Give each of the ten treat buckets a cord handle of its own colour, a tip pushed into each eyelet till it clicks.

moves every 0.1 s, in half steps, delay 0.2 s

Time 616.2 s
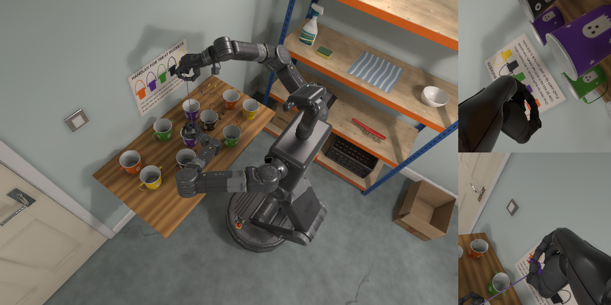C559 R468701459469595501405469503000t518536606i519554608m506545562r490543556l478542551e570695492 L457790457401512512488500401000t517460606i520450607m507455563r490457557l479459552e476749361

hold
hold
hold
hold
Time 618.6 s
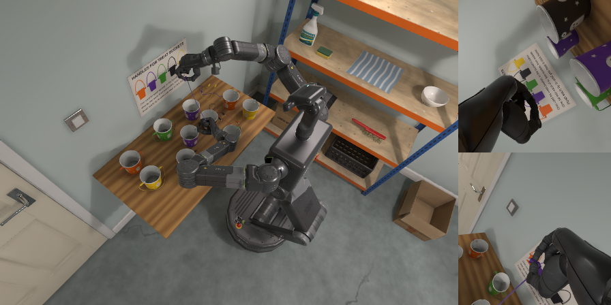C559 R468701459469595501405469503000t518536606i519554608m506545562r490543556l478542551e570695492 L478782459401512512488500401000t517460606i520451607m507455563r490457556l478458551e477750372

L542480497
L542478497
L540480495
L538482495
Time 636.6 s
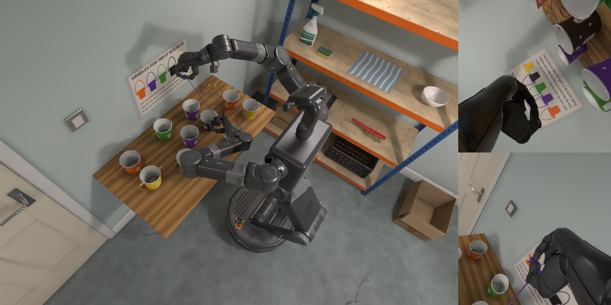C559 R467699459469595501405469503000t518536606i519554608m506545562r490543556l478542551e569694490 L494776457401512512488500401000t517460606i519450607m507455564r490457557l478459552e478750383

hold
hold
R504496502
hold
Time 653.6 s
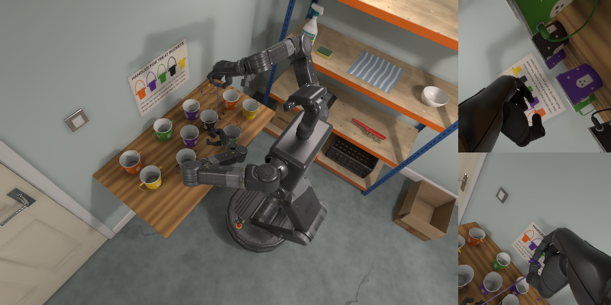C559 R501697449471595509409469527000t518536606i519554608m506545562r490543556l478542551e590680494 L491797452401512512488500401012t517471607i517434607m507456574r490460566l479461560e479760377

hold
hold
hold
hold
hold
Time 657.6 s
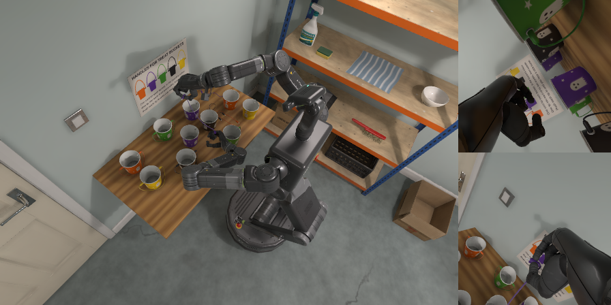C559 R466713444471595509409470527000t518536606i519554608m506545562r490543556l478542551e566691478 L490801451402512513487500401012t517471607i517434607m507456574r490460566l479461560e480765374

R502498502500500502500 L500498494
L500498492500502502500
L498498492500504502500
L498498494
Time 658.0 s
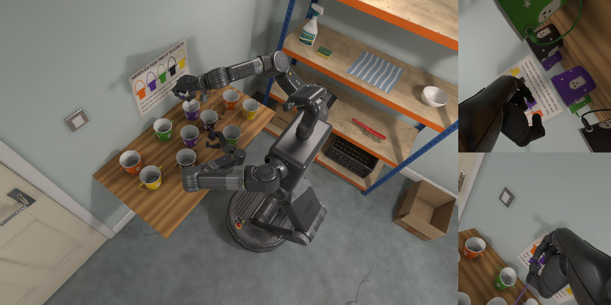C559 R465714444470595509409469527000t518536606i519554608m506545562r490543556l478542551e565692478 L490801450402512514486500401012t517471607i517434607m507456574r490460566l479461560e480765373

L498498494500502500500
L500498494500502500500
L500498492
L500498492500502500500
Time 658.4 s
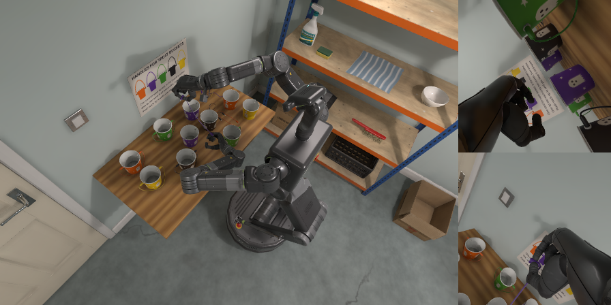C559 R465714444470595509409469527000t518536606i519554608m506545562r490543556l478542551e566692478 L489801449402512515484500401012t517471607i517434607m507456574r490460566l479461560e479764370

L498498494
L498498494500504500500
L498498494
L500496492
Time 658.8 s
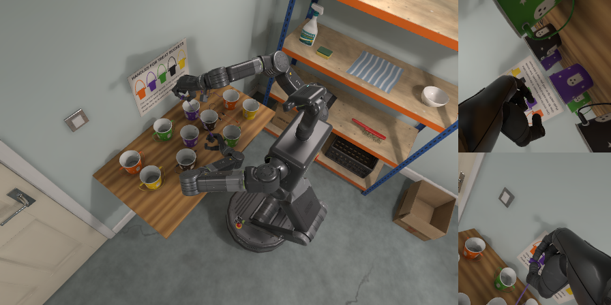C559 R465714444470595509409469527000t518536606i519554608m506545562r490543556l478542551e566692479 L488801447402512517483500402012t517471607i517434607m507456574r490460566l479461560e479763367

L500496494500502500500
L500496494
L496494494500504500500
L494490494
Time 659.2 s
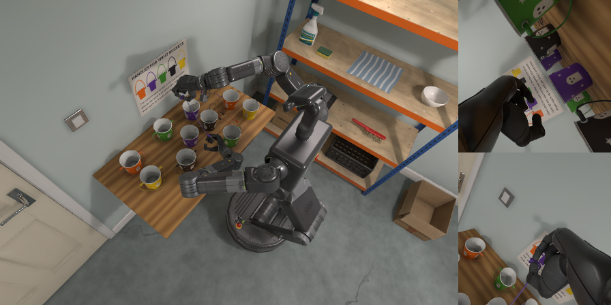C559 R465714444470595509409469527000t518536606i519554608m506545562r490543556l478542551e566692479 L488801446403512519481500402012t517471607i517434607m507456574r490460566l479461560e478762365

L492482496500504500500
L490474496500506500500e496470476
L486466496500508500500e495460470
L484464498500508500500
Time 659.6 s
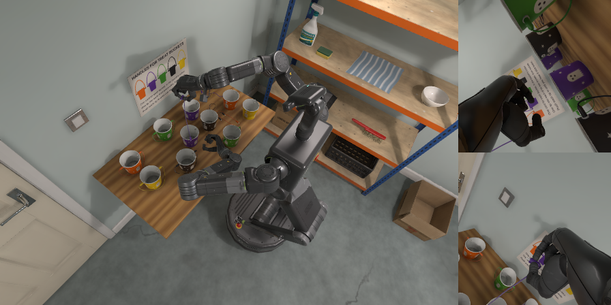C559 R465714444470595509409469527000t518536606i519554608m506545562r490543556l478542551e566692479 L486799445403512521479500402012t517471607i517434607m507456574r490460566l479461560e478760361

L484462498500508500500
L484460498500508502500
L484460498500506502500
L484460498500506500500
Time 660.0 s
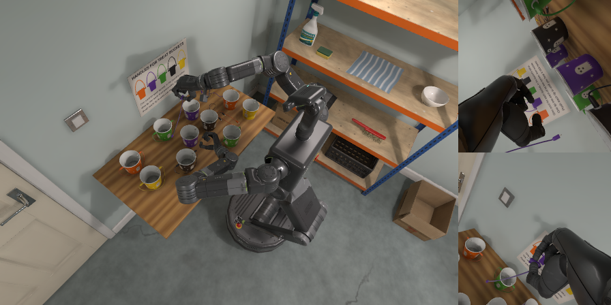C559 R465714444470595509409469527000t518536606i519554608m506545562r490543556l478542551e566692479 L482792445404512526473500404012t517471607i517434607m507456574r490460566l479461560e477752355

L484460498500508500500
L484462498500508500500
L484462498500508500500e509468462
L484462498500508500500e509464464
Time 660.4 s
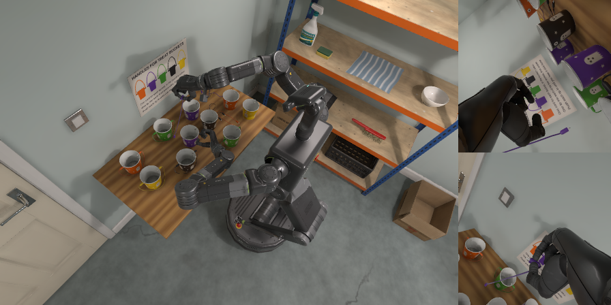C559 R465714444470595509409469527000t518536606i519554608m506545562r490543556l478542551e566692479 L479785444406512531469500405012t517471607i517434607m507456574r490460566l479461560e478746347

L486464500500508500500e509470464
L488470500500506500500
R504496500 L492476500
L494484500500502500500
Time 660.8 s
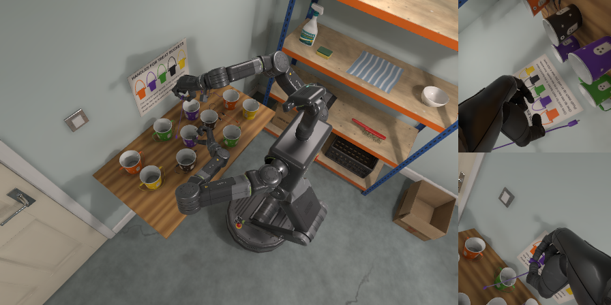C559 R465714444470595509409469527000t518536606i519554608m506545562r490543556l478542551e566692479 L475778444408512536463500407012t517471607i517434607m507456574r490460566l479461560e480739339

hold
hold
hold
hold
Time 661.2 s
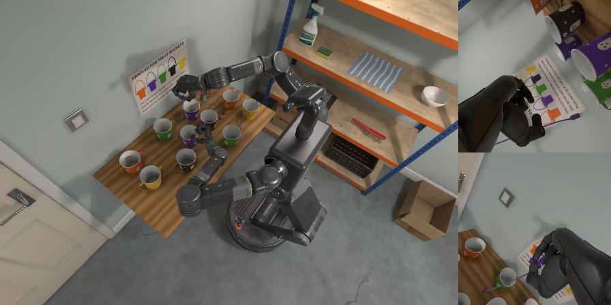C559 R465713444470595509409469527000t518536606i519554608m506545562r490543556l478542551e566692479 L474776444408512537463500407012t517471607i517434607m507456574r490460566l479461560e481738338

hold
L504496500
hold
hold
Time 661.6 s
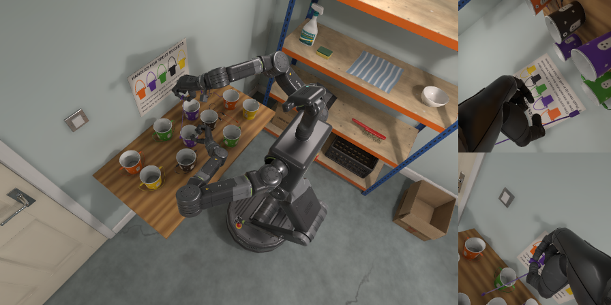C559 R465714444470595509409469527000t518536606i519554608m506545562r490543556l478542551e566692479 L474776444408512537463500407012t517471607i517434607m507456574r490460566l479461560e481738338

hold
hold
hold
hold
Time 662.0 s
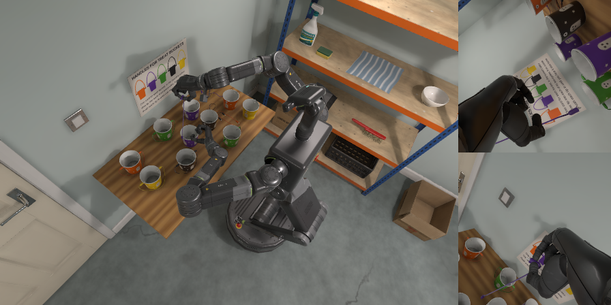C559 R465714444470595509409469527000t518536606i519554608m506545562r490543556l478542551e566692479 L474776444408512537463500407012t517471607i517434607m507456574r490460566l479461560e481738337

hold
hold
hold
hold
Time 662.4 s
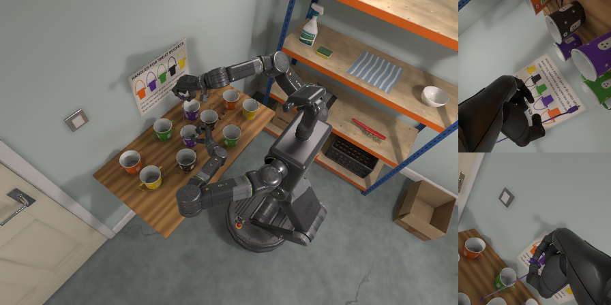C559 R465714444470595509409469527000t518536606i519554608m506545562r490543556l478542551e566692479 L474776444408512537463500407012t517471607i517434607m507456574r490460566l479461560e481738337

hold
hold
hold
hold
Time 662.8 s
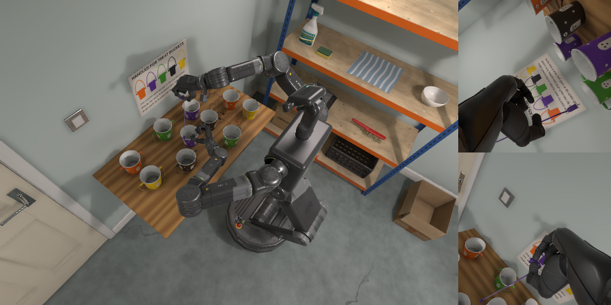C559 R465714444470595509409469527000t518536606i519554608m506545562r490543556l478542551e566692479 L474776444408512537463500407012t517471607i517434607m507456574r490460566l479461560e481738337

hold
hold
hold
hold
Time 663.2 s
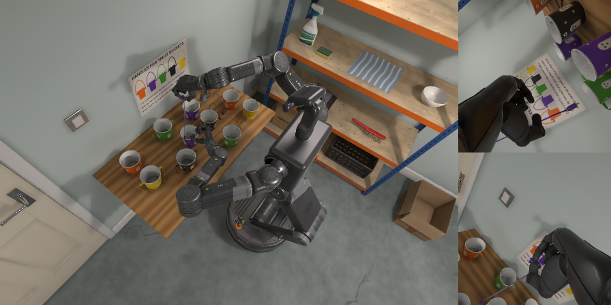C559 R465714444470595509409469527000t518536606i519554608m506545562r490543556l478542551e566692479 L474776444408512537463500407012t517471607i517434607m507456574r490460566l479461560e481738337

hold
hold
hold
hold
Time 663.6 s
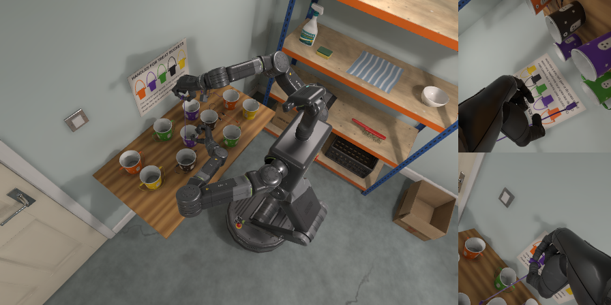C559 R465714444470595509409469527000t518536606i519554608m506545562r490543556l478542551e566692479 L474776444408512537463500407012t517471607i517434607m507456574r490460566l479461560e481738337

hold
hold
hold
hold
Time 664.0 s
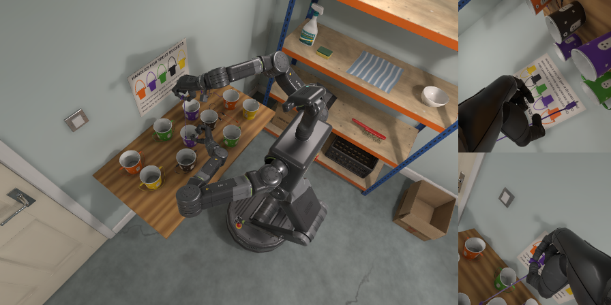C559 R465714444470595509409469527000t518536606i519554608m506545562r490543556l478542551e566692479 L474776444408512537463500407012t517471607i517434607m507456574r490460566l479461560e481738337

hold
hold
hold
hold
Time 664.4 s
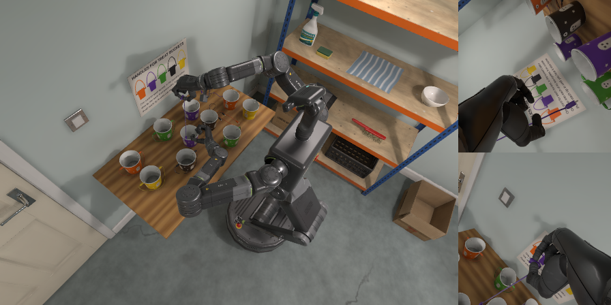C559 R465714444470595509409469527000t518536606i519554608m506545562r490543556l478542551e566692479 L474776444408512537463500407012t517471607i517434607m507456574r490460566l479461560e481738337

hold
hold
hold
hold
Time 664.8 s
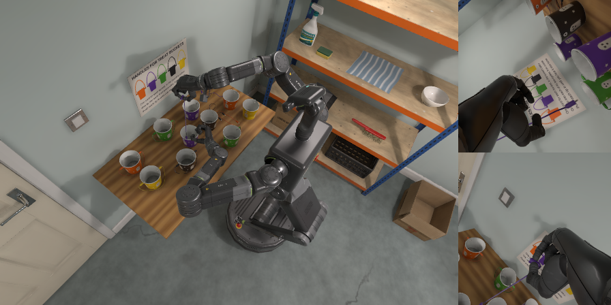C559 R465714444470595509409469527000t518536606i519554608m506545562r490543556l478542551e566692479 L474776444408512537463500407012t517471607i517434607m507456574r490460566l479461560e481738337

hold
hold
hold
hold
hold
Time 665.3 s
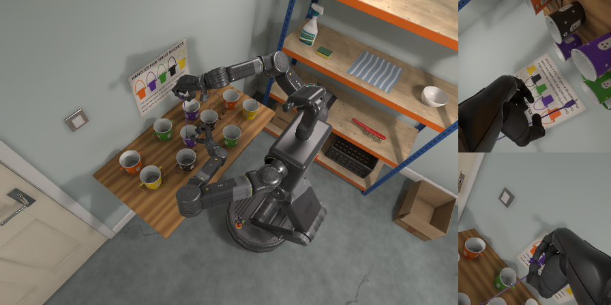C559 R465714444470595509409469527000t518536606i519554608m506545562r490543556l478542551e566692479 L474776444408512537463500407012t517471607i517434607m507456574r490460566l479461560e481738337

hold
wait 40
L492500504
L480500506
L468500511
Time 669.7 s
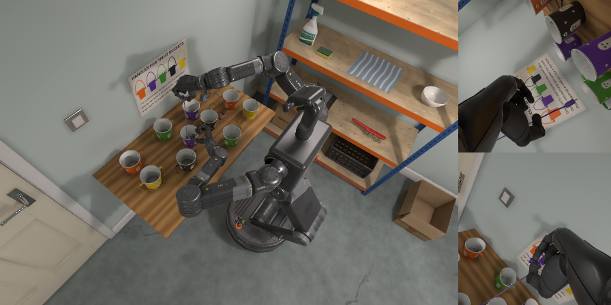C559 R465714444470595509409469527000t518536606i519554608m506545562r490543556l478542551e566692479 L473776444408512537463500407012t517471607i517434607m507456574r490460566l479461560e481738337

L462500513
L462502513
L468502513
L478500510
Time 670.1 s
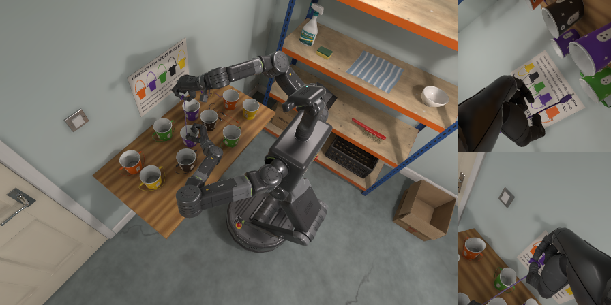C559 R465714444470595509409469527000t518536606i519554608m506545562r490543556l478542551e566692479 L467776446408512537463500407012t517471607i517434607m507456574r490460566l479461560e481738337

L488500508
L496498504
hold
hold
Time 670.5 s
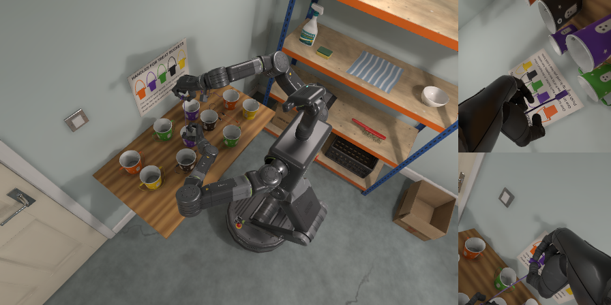C559 R465714444470595509409469527000t518536606i519554608m506545562r490543556l478542551e566692479 L462777448408512537463500407012t517471607i517434607m507456574r490460566l479461560e481739338

L502498500
hold
hold
hold
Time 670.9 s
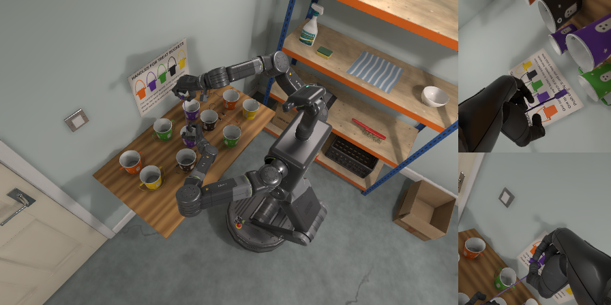C559 R465713444470595509409469527000t518536606i519554608m506545562r490543556l478542551e566692479 L462777448408512537463500407012t517471607i517434607m507456574r490460566l479461560e481739338

hold
hold
hold
hold
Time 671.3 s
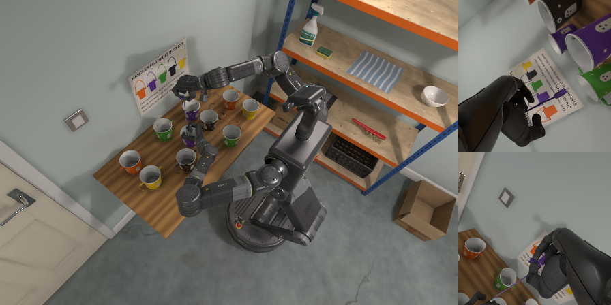C559 R465714444470595509409469527000t518536606i519554608m506545562r490543556l478542551e566692479 L462777448408512537463500407012t517471607i517434607m507456574r490460566l479461560e481739338

hold
hold
hold
hold
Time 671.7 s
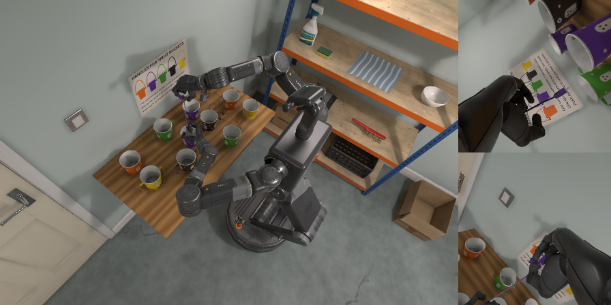C559 R465714444470595509409469527000t518536606i519554608m506545562r490543556l478542551e566692479 L462777448408512537463500407012t517471607i517434607m507456574r490460566l479461560e481739338

Lt500498500i500501500
Lt500495500i500505500
hold
Li500505500
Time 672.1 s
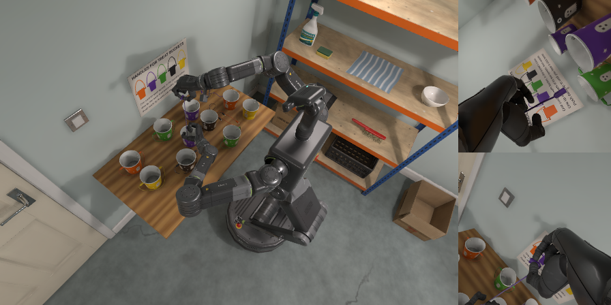C559 R465714444470595509409469527000t518536606i519554608m506545562r490543556l478542551e566692479 L462777448408512537463500407010t517471607i517434608m507456574r490460566l479461560e481739338

Li500505500
Lt500499500i500505500
Lt500498500i500505500
Lt500497500i500505500
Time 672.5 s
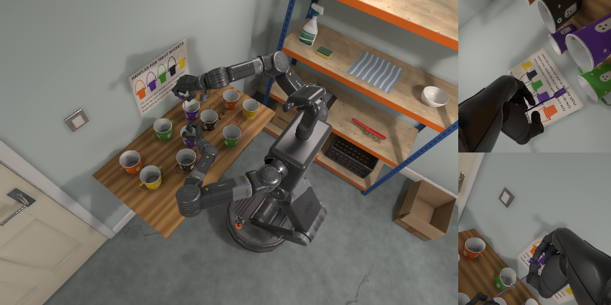C559 R465714444470595509409469527000t518536606i519554608m506545562r490543556l478542551e566692479 L462777448408512537463500407003t517466607i518441608m507456574r490460566l479461560e481739338

Lt500497500i500505500
Lt500497500i500505500
Lt500497500i500503500
Lt500497500
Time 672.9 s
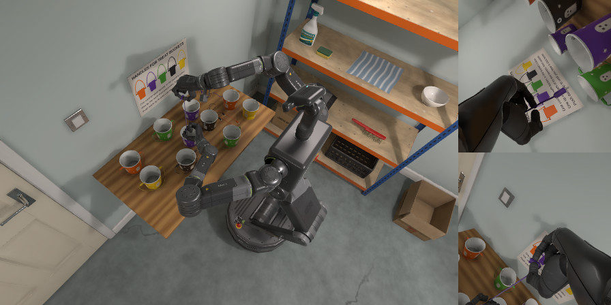C559 R465714444470595509409469527000t518536606i519554608m506545562r490543556l478542551e566692479 L462777448408512537463500407000t517463607i519447608m507456574r490460566l479461560e481739338

Lt500496499
Lt500500499i500501499
Lt501497498i501504498m500500499r500500499l500500499
Lt501495497i501507496m500500497r500500497l501500498
Lt501492496i502508495l501500497
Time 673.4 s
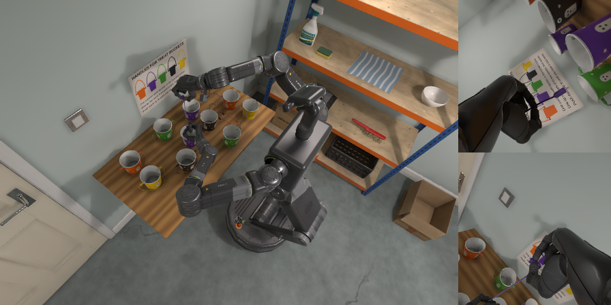C559 R465714444470595509409469527000t518536606i519554608m506545562r490543556l478542551e566692479 L462777448408512537463500407000t517461607i519448608m507456574r490460566l479461560e481739338

Lt501492496m500500497r500500497
Lm500500497r500500497l501500497
Lm500500497r500500497
Lm500500497r500500497l500499498
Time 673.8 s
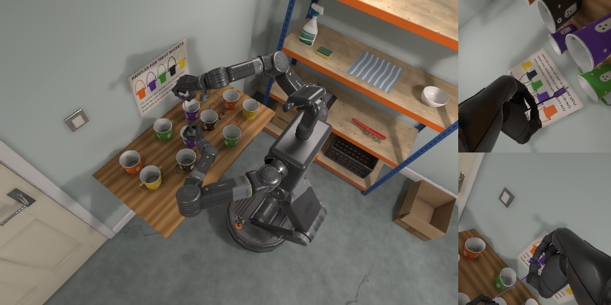C559 R465714444470595509409469527000t518536606i519554608m506545562r490543556l478542551e566692479 L462777448408512537463500407000t517460606i519450607m507456571r490460563l479461557e481739338

Lm500500497r500500497l500500498
Lm500500497l500500498
Lm500500497r500499497l500499498
Lm500500497
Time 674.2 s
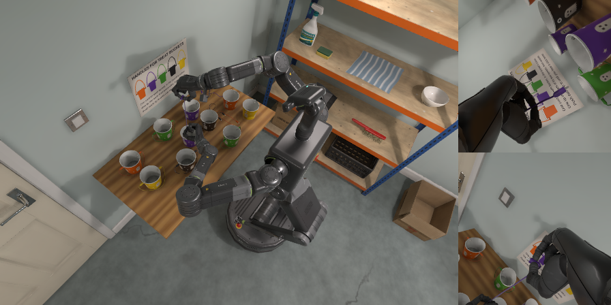C559 R465714444470595509409469527000t518536606i519554608m506545562r490543556l478542551e566692479 L462777448408512537463500407000t517460606i519450607m507456568r490460560l479460554e481739338

Ll500499499
Lm500499498r500499499l500499499
Ll500499499
R504498502 Lt502491495i502508495r499498499
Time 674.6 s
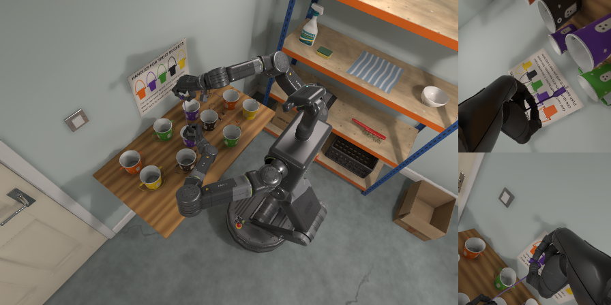C559 R465714444470595509409469527000t518536606i519554608m506545562r490543556l478542551e566692479 L462777448408512537463500407000t517460606i519450607m507456564r490459557l479459552e481739338

R504500510500498500500 Lt502487492i503511492
R506504524500494498500 Lt502486492i503512492
R509510542500488498500
R509516560502482496500
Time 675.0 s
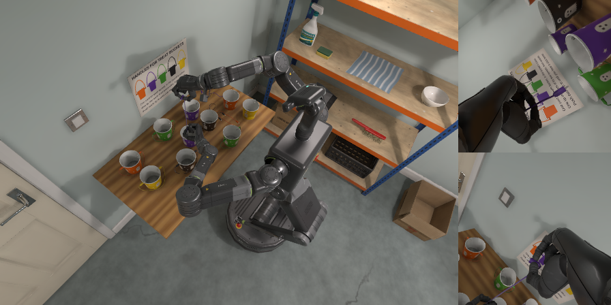C559 R465714444470595509409469527000t518536606i519554608m506545562r490543556l478542551e566692479 L462777448408512537463500407000t517460606i519450607m507455563r490457556l478458551e481739338

R511522578502478496500e519524572 Lt502486491
R511526586502474494500e521532576 Li503513491
R513532588502470494500e521540576
R511538586502468492500e519550570
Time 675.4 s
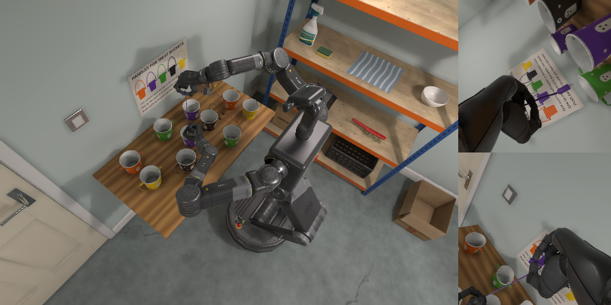C559 R466718457472596506405471515000t518536606i519554608m506545562r490543556l478542551e570697494 L462777448408512537463500407000t517460606i519450607m507455563r490457556l478458551e481739338

R511544584502468494500
R511550578502468494500
R513556574502466492500
R513560568502466492500
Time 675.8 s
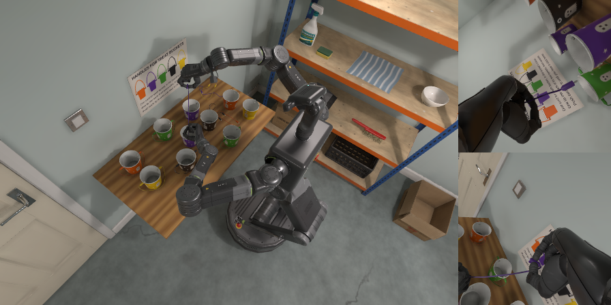C559 R468725472475597502403475496000t518536606i519554608m506545562r490543556l478542551e573705505 L462777448408512537463500407000t517460606i519450607m507455563r490457556l478458551e481739338

R513568558502466494500
R513576548502466494500
R513582540502466492500e498560518
R513586534504464492500e494558512
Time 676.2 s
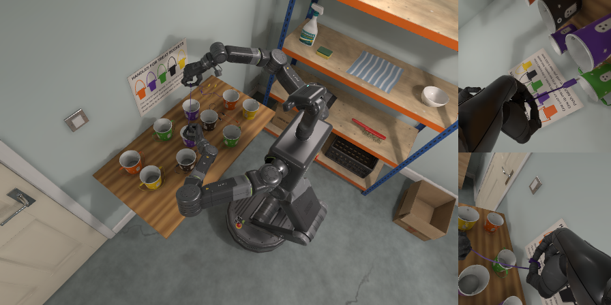C559 R470737486480598499406480473000t518536606i519554608m506545562r490543556l478542551e574717513 L462777448408512537463500407000t517460606i519450607m507455563r490457556l478458551e481739338

R513588530504464492500e488556504
R512590526504464492500e484556498
R512588524502466494500e486552496
R514586520502464494500
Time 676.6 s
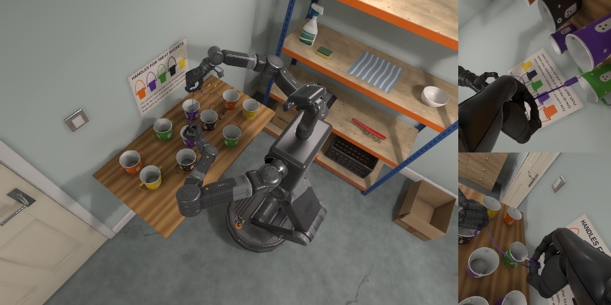C559 R472755493486599496414486451000t518536606i519554608m506545562r490543556l478542551e573729516 L462777448408512537463500407000t517460606i519450607m507455563r490457556l478458551e481739337

R522582512502464492500
R530574497504464492500 L504498500
R540566477504466492500 L504500500
R549558461504464492500
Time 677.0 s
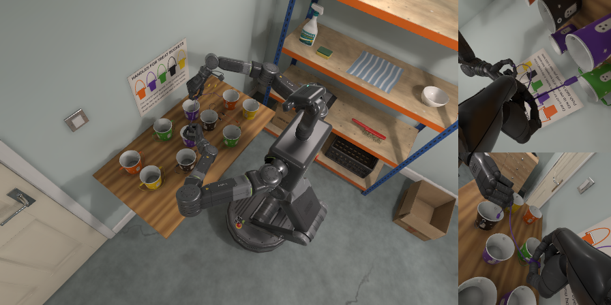C559 R476774496493600495430491429000t518536606i519554608m506545562r490543556l478542551e570741515 L462777448408512537463500407000t517460606i519450607m507455563r490457556l478458551e481739337

R557554451502464492500 L504502500
R559552447502464492500e512526508
R557550445502466494500e512524508 L504502502
R555548441502468494500e508524504 L504502502
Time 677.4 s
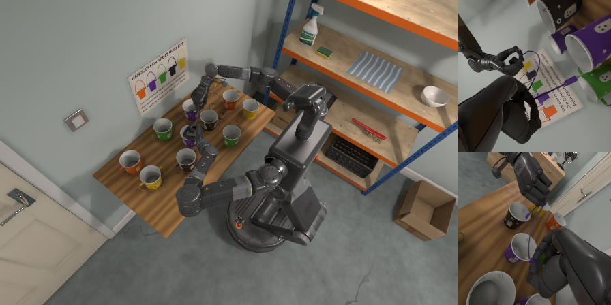C559 R484785490498600496446496416000t518536606i519554608m506545562r490543556l478542551e571747516 L462778448408512537463500407000t517460606i519450607m507455563r490457556l478458551e481739337

R547550437502474494500e504528500
R537548433502480494500e500526494 L504502500
R527548428500488496500e496528490 L504504500
R519548426e494528488 L504504500
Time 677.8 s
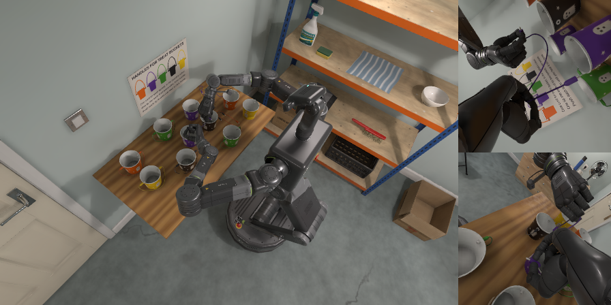C559 R494795478503600498465499406000t518536606i519554608m506545562r490543556l478542551e573751517 L462778448408512537463500407000t517460606i519450607m507455563r490457556l478458551e481740338

R513552432e492528486 L506506500
R507554442 L508510502
R503558460 L508514502
R502562474 L508518502
